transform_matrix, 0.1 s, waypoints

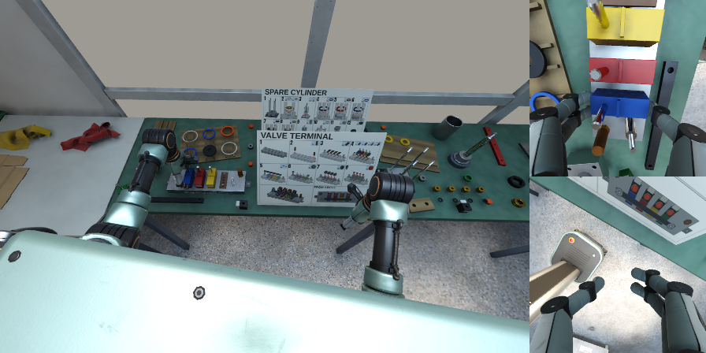R 383 -230 123, -1 0 -100, 64 -77 -1, 36, tips 0 -27 145, 12 27 147, -12 26 147. L 493 386 59, 7 -2 -100, -99 -14 -6, 71, tips 0 47 145, 12 -42 146, -12 -42 147. Base. Camera 119 12 788, 50 8 -86, 17 -99 0
right matrix: 0.769 0.640 -0.005 0.383 0.640 -0.769 0.004 -0.230 -0.002 -0.006 -1.000 0.123; gripper: 0.036; thumb: 0.000 -0.027 0.145; index: 0.012 0.027 0.147; middle: -0.012 0.026 0.147
left matrix: 0.139 -0.988 0.066 0.493 -0.990 -0.141 -0.024 0.386 0.033 -0.062 -0.998 0.059; gripper: 0.071; thumb: 0.000 0.047 0.145; index: 0.012 -0.042 0.146; middle: -0.012 -0.042 0.147
base: 0.000 0.000 0.000

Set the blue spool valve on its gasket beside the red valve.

right matrix: 0.764 0.645 0.000 0.383 0.645 -0.764 0.002 -0.231 0.002 -0.002 -1.000 0.122; thumb: 0.000 -0.027 0.146; index: 0.012 0.026 0.147
left matrix: 0.134 -0.989 0.068 0.493 -0.990 -0.137 -0.032 0.385 0.041 -0.063 -0.997 0.059; gripper: 0.058; thumb: 0.000 0.046 0.146; index: 0.012 -0.041 0.146; middle: -0.012 -0.041 0.147
